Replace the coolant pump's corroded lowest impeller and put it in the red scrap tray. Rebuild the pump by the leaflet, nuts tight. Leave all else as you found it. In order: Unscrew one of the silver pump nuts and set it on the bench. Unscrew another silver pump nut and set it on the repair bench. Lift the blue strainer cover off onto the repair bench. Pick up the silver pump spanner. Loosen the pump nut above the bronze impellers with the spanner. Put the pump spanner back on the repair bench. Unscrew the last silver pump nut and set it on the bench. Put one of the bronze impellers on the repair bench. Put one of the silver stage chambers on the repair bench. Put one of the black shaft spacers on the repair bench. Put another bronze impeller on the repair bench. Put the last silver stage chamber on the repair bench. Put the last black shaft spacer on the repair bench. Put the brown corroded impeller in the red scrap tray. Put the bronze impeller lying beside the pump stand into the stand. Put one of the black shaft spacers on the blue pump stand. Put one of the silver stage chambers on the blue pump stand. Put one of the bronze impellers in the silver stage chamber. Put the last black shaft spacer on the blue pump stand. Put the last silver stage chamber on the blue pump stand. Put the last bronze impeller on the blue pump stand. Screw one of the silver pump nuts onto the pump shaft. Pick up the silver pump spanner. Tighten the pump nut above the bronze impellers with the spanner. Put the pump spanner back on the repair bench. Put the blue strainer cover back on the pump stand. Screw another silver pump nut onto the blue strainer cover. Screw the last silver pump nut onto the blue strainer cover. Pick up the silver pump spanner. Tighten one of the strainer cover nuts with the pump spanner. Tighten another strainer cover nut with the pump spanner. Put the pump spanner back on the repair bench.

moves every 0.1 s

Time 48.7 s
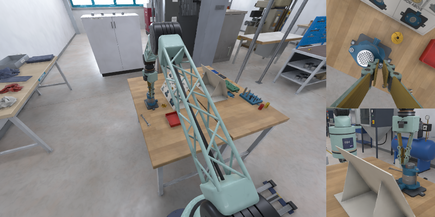C541 R471675499500600500563500423012e501533401

hold
R500491500
R500482499500502501500
R503481497500509500500
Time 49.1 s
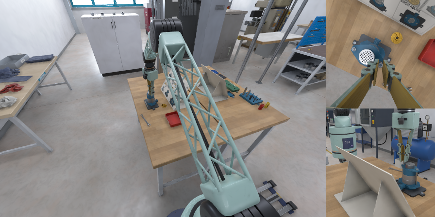C541 R471669499500600501561501421012e501530400

R505488495499517500500
R508493493499527500500
R512494490499534500500
R513497490500538500500
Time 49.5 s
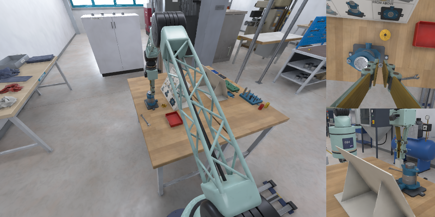C541 R476666496500600500521501402012e503524397

R513499490499540500500
R512500489499541500500
R512504489499541500500
R513507489499541499500
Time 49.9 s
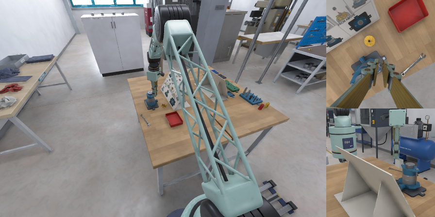C541 R481668491499600500459500409012e507519395

R513510489499541499500
R513515489500541500500
R513522489500541500500
R513531490499539500500
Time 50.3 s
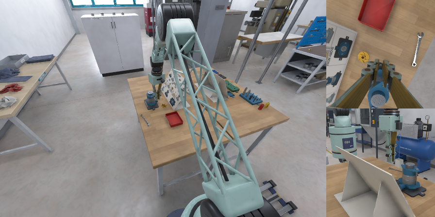C541 R487675486500600500413500451012e509518395

R511539491499535500500
R508547493500527500500
R506549494501519499500
R504548497501512499500
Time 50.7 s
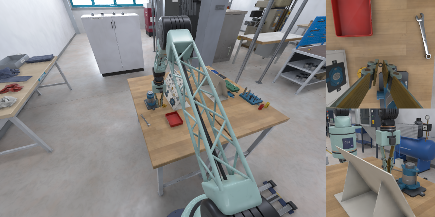C541 R490696483500600499401500487012e510528400

R502541498501506500500
R501529499
R500518500
R500507500501500500500
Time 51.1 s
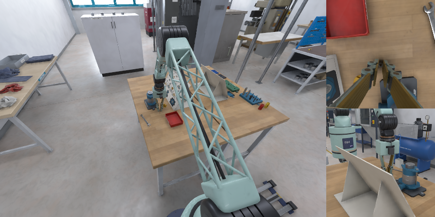C541 R491708483500600500400500490012e509537405

R500502500
hold
hold
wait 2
R500500500500501500510
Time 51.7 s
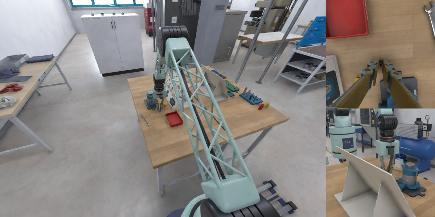C541 R491708483500600500400500490012e509537405

hold
R500500500500500500500
hold
hold
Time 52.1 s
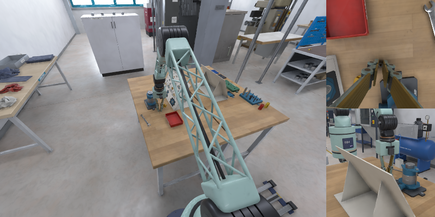C541 R491708483500600500400500491013e509537405

hold
hold
hold
R500494500
R499483500500501500500
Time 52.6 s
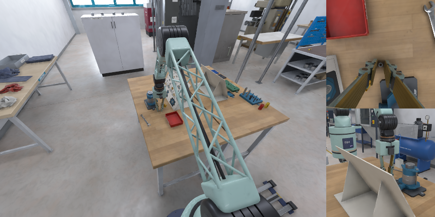C541 R491707483500600500400500491023e509536404

R498468502500503500500
R497456505500507500500
R494449509499515500500
R491448513499523500500
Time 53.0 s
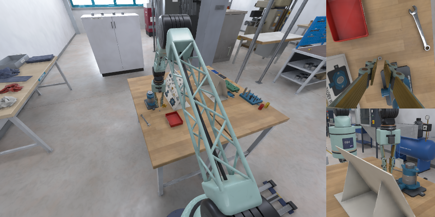C541 R489689485500600501400500504023e510525399

R487456518499530500500
R485464521499535500500
R484472523499538500497
R484480523499539500500
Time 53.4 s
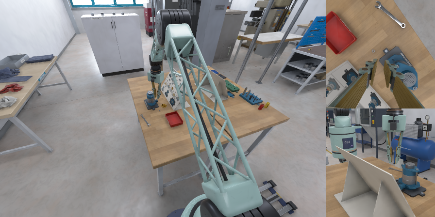C541 R483672494500600500415500552022e508523398

R484486523500539500500
R484491523501539500500
R484494523501539500500
R484496524501539500500
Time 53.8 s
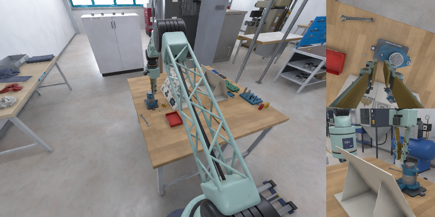C541 R476666503500600499459501591020e504531401

R483499523501539500500
R483501523501538501500
R483502523501538501500
R484503524501539500500
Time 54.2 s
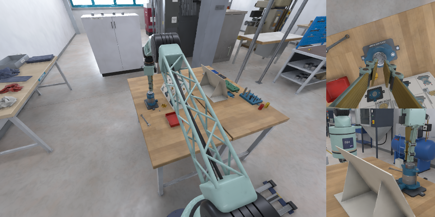C541 R470665512500600499509501600020e501546406

R484505524501539500500
R486507520501533500500
R491508514502523500500
R495507508502513501500
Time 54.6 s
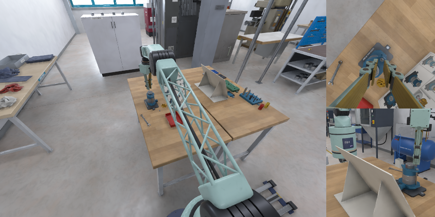C541 R464667521501600499561500579020e497564411

R498504504
hold
R499501500500500500500
hold
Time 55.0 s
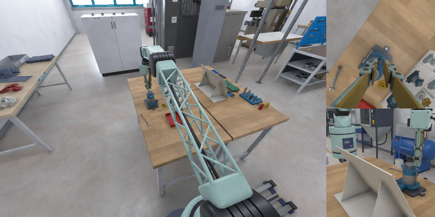C541 R463668522500600500565500576020e497565411

hold
hold
hold
hold
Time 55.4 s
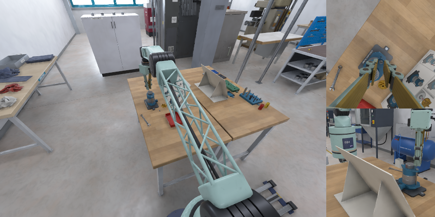C541 R463668522500600500565500576020e497565411

R500501501
hold
hold
hold
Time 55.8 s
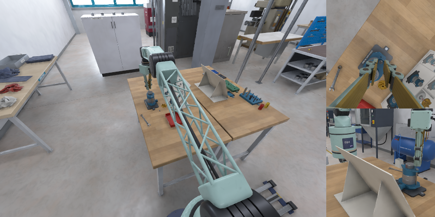C541 R463669523500600500565500576020e497566411

R500508500
R500516501
R500518501
R500513500
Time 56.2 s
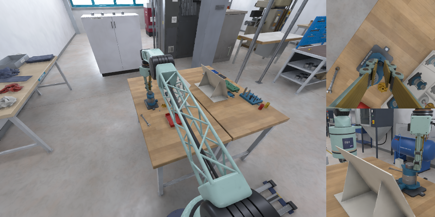C541 R463674523500600499565500576020e497569412

R500507499
R500503500
hold
R500501501501500500489
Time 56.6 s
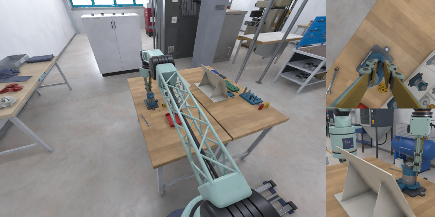C541 R463676523500600500565500576020e497569412

hold
hold
R500500500
hold
hold
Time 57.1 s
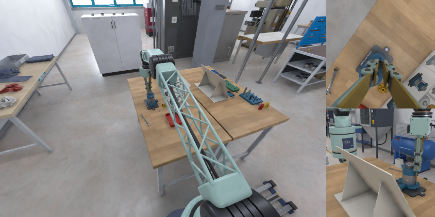C541 R463676523500600500565500576012e497568412

R500500500500491500496
R500500500500481500500
R500500500500471500500
R500500500500464500500
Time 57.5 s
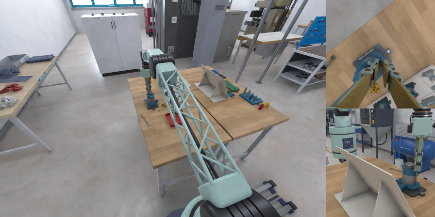C541 R463676523500600500535500594012e497568412

R500500500500461500500
R500500500500461500500
R500500501500461500500
R500500501500462500500
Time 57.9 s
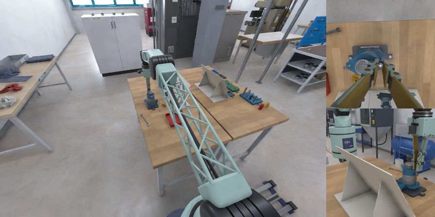C541 R463676523501600499477501597013e497569412

R501500501500461500500
R501501501501460501500
R501501501501460501500
R501501501501460501500
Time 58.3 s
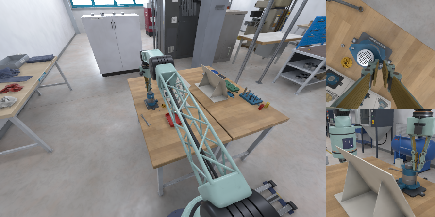C541 R463676523500600500425501566012e496570412

R501501502501460501500
R501501502500461500500
R501501502500461499500
R500501502501461500500
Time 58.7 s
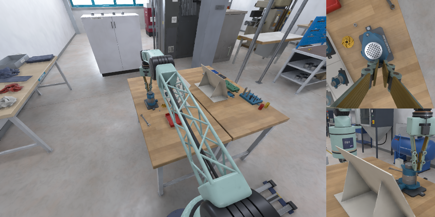C541 R463676522500600499401500511012e497570412

R500501502501462501500
R500501502501462500500
R500501502501461500500
R500500502501461500500
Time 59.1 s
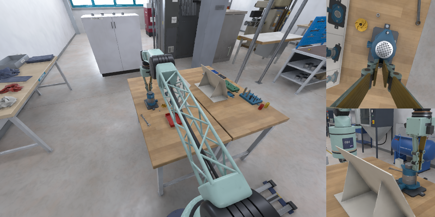C541 R463676523500600500412500453012e497568412

R499500502500461500500
R499500502500461500500
R499500502501461500500
R499501501501461501500
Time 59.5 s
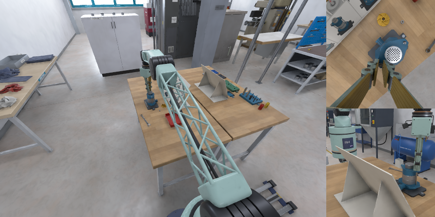C541 R463676523500600499454500411012e497570412

R499501501501462501500
R499501501501462500500
R498500501500461500500
R498500501500461500500
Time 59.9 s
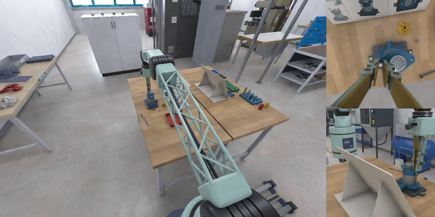C541 R463675523501600499511499401013e497569412

R499501500500461501500
R499501500501460501500
R500501500500461501500
R499501500500461501500
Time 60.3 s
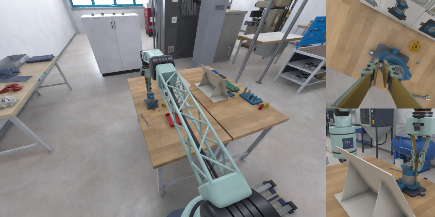C541 R463675523500600500566499425012e497570412

R500501500500461501500
R500501500500460500500
R500501500500464500500
R499501500500473500500
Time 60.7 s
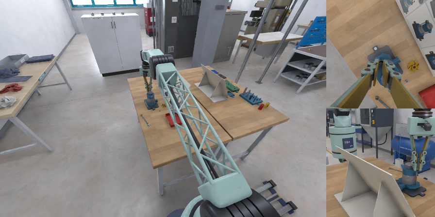C541 R463675523500600500596500472012e497569412

R500501500500483500500
R500501500500493500500
R500501500500499500510
R500501500500500500505
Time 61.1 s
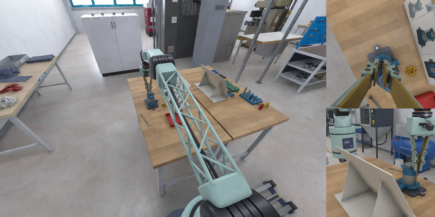C541 R463675523500600500598500482014e497569412

hold
hold
hold
hold
R500491500
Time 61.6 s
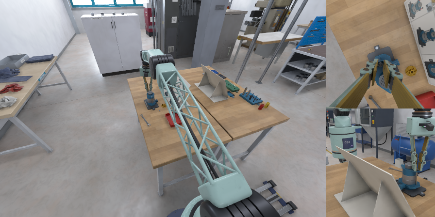C541 R463675523500600500598500482018e497569412

R500483500500501500500
R500484500500505500500
R499493501500510500500
R499499500500521500500
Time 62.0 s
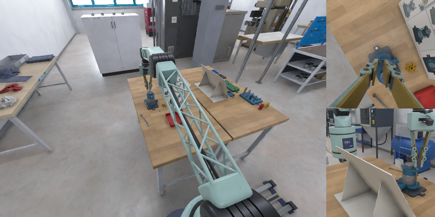C541 R463670523500600500596500470018e497566411

R500499499500531500500
R501499500500537500500
R500501501500539500500
R500501500500540500500
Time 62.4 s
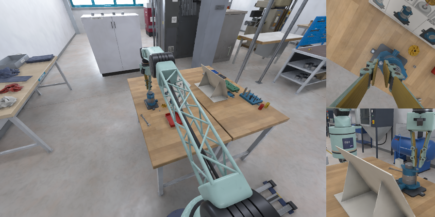C541 R463670523500600500564500423018e497566411

R500499500500541500500
R500499500500540500500
R500501500500540500500
R500500500500540500500
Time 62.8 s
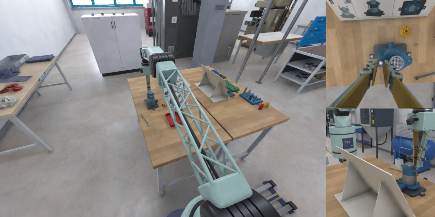C541 R463670523500600500507500400018e497566411

R500500500500540500500
R500500500500540500500
R500500500500540500500
R500500500500540500500
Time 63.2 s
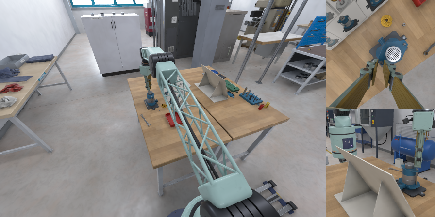C541 R463670523500600500448500415018e497566411

R500500500500540500500
R500500500500540500500
R500500500500540500500
R500500500500540500500
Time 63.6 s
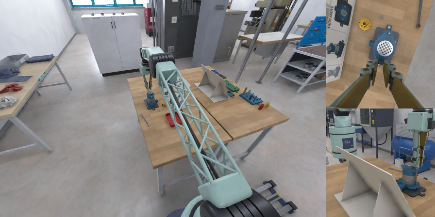C541 R463670523500600500408500461018e497566411

R500499499500540500500
R500500500500540500500
R500501500500540500500
R500501500500540500500
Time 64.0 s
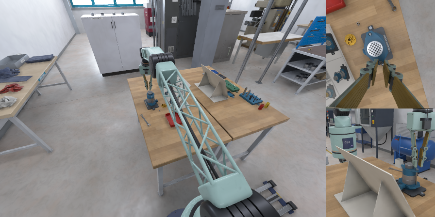C541 R463670523500600500402500522018e497567411

R500500500500540500500
R500499500500540501500
R500500500500540500500
R500500500500541500500
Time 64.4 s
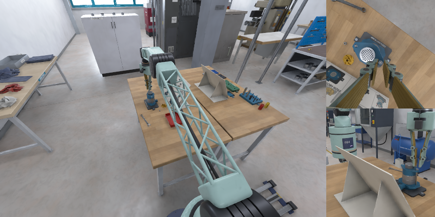C541 R463670523500600500428500569018e497567412

R499501500500540500500
R501500500500540500500
R500499500500540500500
R500500500500540500500
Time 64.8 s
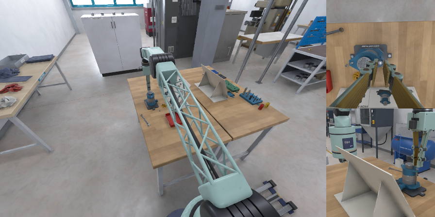C541 R463670523500600500490500599018e497567411

R500500500500540500500
R500500500500540500500
R500500500500538500500
R500500500500534500500
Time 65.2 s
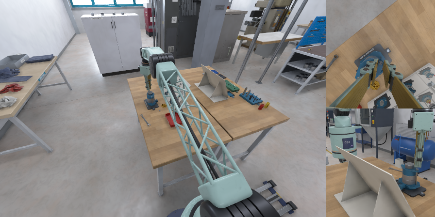C541 R463670523500600500548500588018e497567412

R500502500500526500500
R500505500500515500500
R500510500500506500500
R500515500
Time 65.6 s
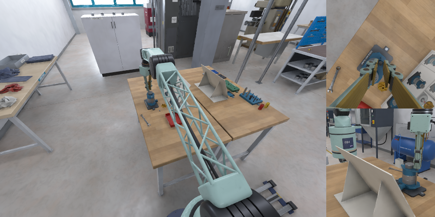C541 R463673523500600500565500576018e497568412

R500514500
R500507500501500500491
hold
hold
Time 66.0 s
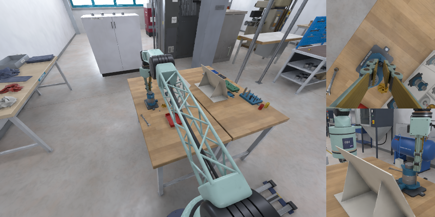C541 R463676523500600500565500576013e497569412

hold
hold
hold
R500500500500491500496
R500500500500481500500
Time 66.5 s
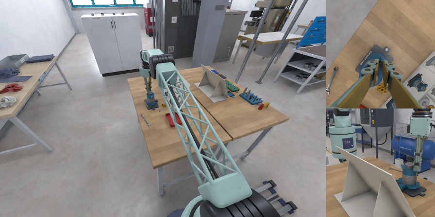C541 R463676523500600500560500580012e497568412

R500500500500471500500
R500500500500464500500
R500500500500461500500
R500500500500461500500
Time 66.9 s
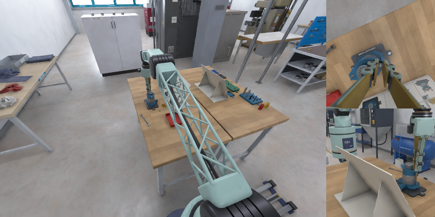C541 R463676523500600500513500599012e497568412

R500500500500461500500
R500500501500461500500
R501500501500460500500
R501500501501460501500
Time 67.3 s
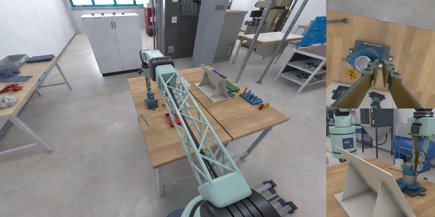C541 R463676523501600499455502589012e496571412

R501501501501460501500
R501501501501460501500
R501501502500461501500
R501500502500461500500
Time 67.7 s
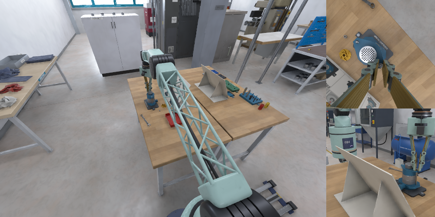C541 R463676523499600499412500547012e497569412

R501501502501461499500
R500501502502462500500
R500501502501461500500
R500500502500461500500
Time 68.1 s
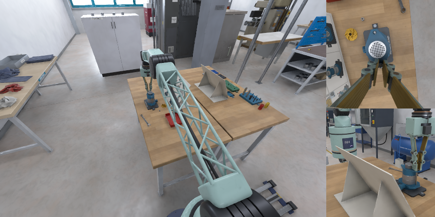C541 R463676523500600500400500497012e497568412

R500500502500462500500
R500500502501461500500
R499500502501461500500
R499500502501461500500
